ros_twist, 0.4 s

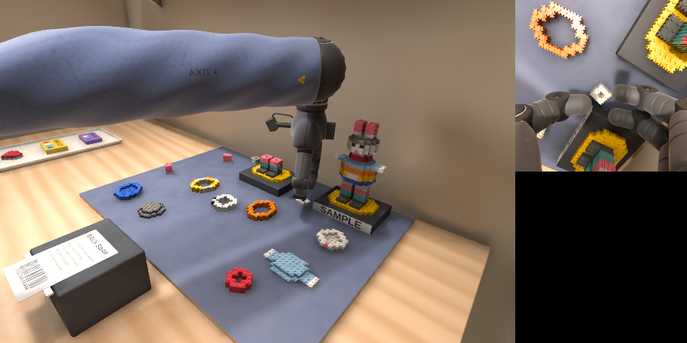R 899 -337 46, -1 0 -100, 89 46 -1, 21, tips 0 -23 159, 15 21 160, -15 20 160. Base. Camera 416 -639 356, 67 60 -43, 68 -74 2

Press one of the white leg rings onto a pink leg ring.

twist: {linear: {x: -0.001, y: -0.007, z: -0.005}, angular: {x: -0.01, y: -0.01, z: 0.04}}
gripper: {position: 0.020}
thumb: {thumb_x: 0.000, thumb_y: 0.000, thumb_z: 0.000}
index: {index_x: 0.000, index_y: 0.000, index_z: 0.000}
middle: {middle_x: 0.000, middle_y: 0.000, middle_z: 0.000}
cmd_vel: {linear: {x: 0.000, y: 0.000}, angular: {z: 0.000}}
